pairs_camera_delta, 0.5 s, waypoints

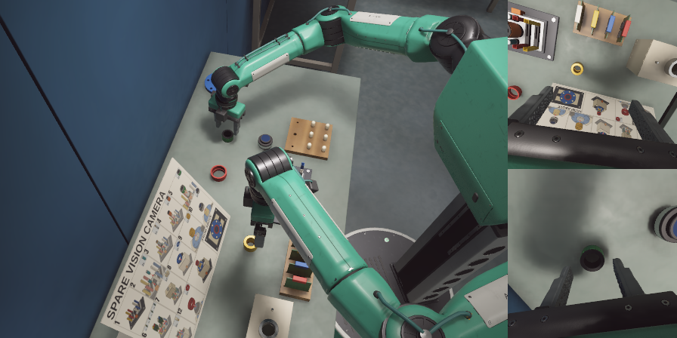R -89 -141 1359, -3 56 83, 89 40 -23, 58. L 20 117 930, -4 56 83, -14 82 -56, 110. Base. Camera 1115, 3 -55 -83

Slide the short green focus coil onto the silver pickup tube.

R: position x=-1 y=+23 z=+34 rotation rx=+0.1 ry=+0.0 rz=+0.1 | L: position x=+0 y=+0 z=+0 | base forward=+0 left=+0 turn_left=+0.0
